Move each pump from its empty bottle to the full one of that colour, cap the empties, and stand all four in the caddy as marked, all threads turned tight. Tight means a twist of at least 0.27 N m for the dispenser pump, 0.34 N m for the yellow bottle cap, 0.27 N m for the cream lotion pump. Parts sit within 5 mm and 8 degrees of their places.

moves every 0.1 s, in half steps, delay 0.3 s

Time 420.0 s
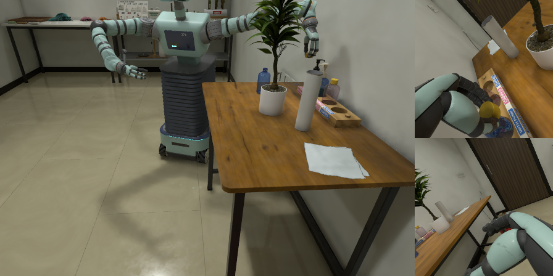C530 R419596575597521509510500400079t513493604i518584606m504586605e340553648 L611562551501600500474501597021t513479604i520446605m505445605e575533638

Lt501478493
hold
hold
hold
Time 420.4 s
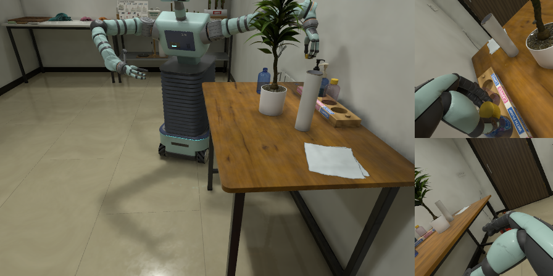C530 R419596575597521509510500400079t513493604i518584606m504586605e340553649 L612563551500600500474500597021t512479604i520446605m505445605e575533638

hold
L497496503
L495494502 B500500501
L491494500 B501500502
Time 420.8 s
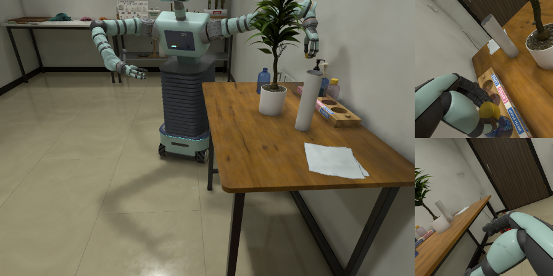C530 R419596575597521509509500400079t513493604i518584606m504586605e340553649 L612563551500600500474500597021t512479604i520446605m505445605e575533638

L490496498500502500500 B501500503
L488496497 B501500504
L485496495500502500500 B502500506
L483496494 B503501507
